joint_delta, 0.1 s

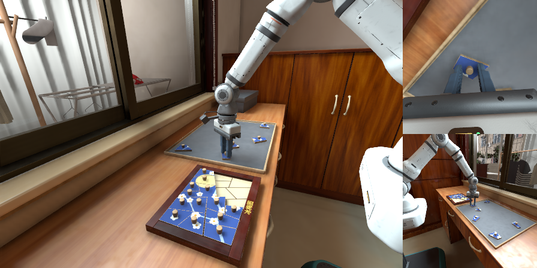R joints -4 40 106 0 35 -56, 583 40 29, -1 0 -100, 86 -50 -1, 26. Torso joints 485. Camera 289 633 369, 53 -76 -37, -83 -56 -3

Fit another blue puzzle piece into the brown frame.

R500500500500500500474
